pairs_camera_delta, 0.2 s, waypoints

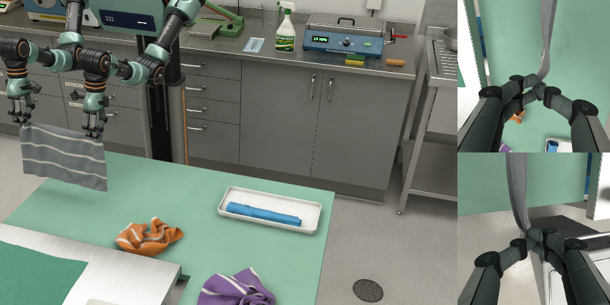R -665 -103 1571, -3 92 39, -32 37 -88, 0, tips 0 -6 145, 12 1 145, -12 3 147. L -411 -53 1501, -10 90 42, 32 -37 87, 0, tips 0 9 144, 12 -2 145, -12 -2 144. Base. Camera 1884, 1 -84 -55

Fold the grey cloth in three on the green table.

R: position x=+2 y=-5 z=+2 rotation rx=-0.7 ry=-0.1 rz=+0.1 thumb thumb_x=+0 thumb_y=+25 thumb_z=-16 index index_x=+0 index_y=-16 index_z=-10 middle middle_x=+0 middle_y=-21 middle_z=-12 | L: position x=+2 y=-5 z=+2 rotation rx=-0.8 ry=-0.2 rz=+0.3 grip=+1 thumb thumb_x=+0 thumb_y=-21 thumb_z=-12 index index_x=+0 index_y=+18 index_z=-9 middle middle_x=+0 middle_y=+14 middle_z=-7 | base forward=-34 left=+5 turn_left=+0.2
